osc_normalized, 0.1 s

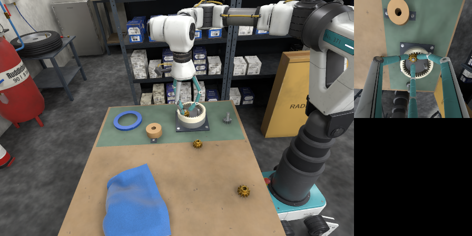R 503 -121 896, -1 -1 -100, -52 -85 1, 28, tips 0 -21 200, 17 10 200, -17 10 200. Base. Camera 579 491 1374, -5 -76 -65, -99 12 -6

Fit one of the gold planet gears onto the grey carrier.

[-0.037, 0.101, 0.023, 0.013, -0.016, 0.027, 0.67, 0.000, 0.000, 0.000, 0.000, 0.000, 0.000, 0.000, 0.000, 0.000, 0.000, 0.000, 0.000]
